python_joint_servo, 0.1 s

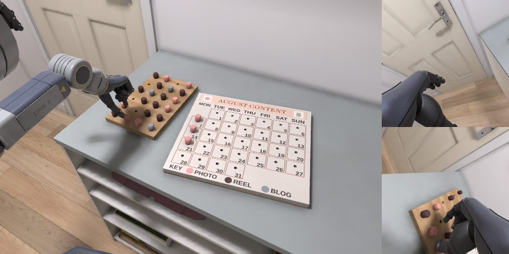R joints -90 36 99 100 -34 -52 -30, 472 -134 826, 6 -29 -96, 98 19 0, 22, tips 15 21 124, 15 72 126, 7 43 74, -10 40 66, -21 39 60. L joints 4 31 -2 108 2 -103 -1, 514 208 1006, 0 0 -100, -100 0 0, 96, tips 15 12 123, 21 -106 124, 4 -106 125, -13 -107 122, -28 -104 102. Torso joints 619. Base. Camera -80 -486 1353, 69 18 -70, 23 -97 -3
right.servo_j([-1.569, 0.629, 1.724, 1.741, -0.589, -0.914, -0.523])
right.gripper.move(0.022)
right.move_thumb(0.015, 0.021, 0.124)
right.move_index(0.015, 0.072, 0.126)
right.move_middle(0.007, 0.043, 0.074)
right.move_ring(-0.010, 0.040, 0.066)
right.move_little(-0.021, 0.039, 0.060)
left.servo_j([0.066, 0.550, -0.032, 1.887, 0.038, -1.790, -0.012])
left.gripper.move(0.096)
left.move_thumb(0.015, 0.012, 0.123)
left.move_index(0.021, -0.106, 0.124)
left.move_middle(0.004, -0.106, 0.125)
left.move_ring(-0.013, -0.107, 0.122)
left.move_little(-0.028, -0.104, 0.102)
torso.move(0.619)
base.move(0.000, 0.000, 0.000)

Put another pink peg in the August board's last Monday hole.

right.servo_j([-1.575, 0.621, 1.734, 1.728, -0.585, -0.898, -0.516])
right.gripper.move(0.020)
right.move_thumb(0.015, 0.024, 0.124)
right.move_index(0.015, 0.069, 0.126)
right.move_middle(0.007, 0.043, 0.075)
right.move_ring(-0.010, 0.041, 0.065)
right.move_little(-0.022, 0.039, 0.060)
